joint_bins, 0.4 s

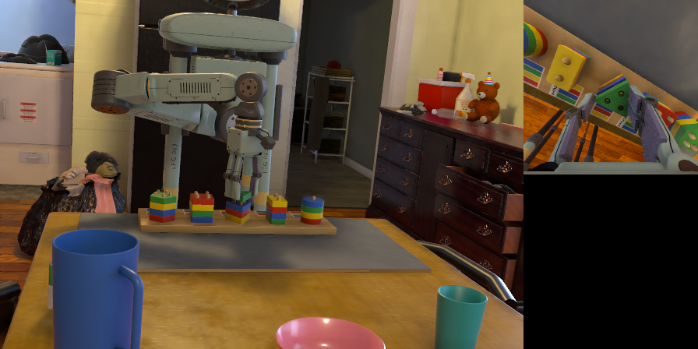R joints 68 101 -71 134 -69 96 36, 548 8 102, 0 0 -100, 54 -84 0, 54. Torso joints 560. Base. Camera 2036 -239 451, -96 19 -20, 17 98 8

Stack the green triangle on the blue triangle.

128 126 123 130 123 125 128 96 128 128 128 128
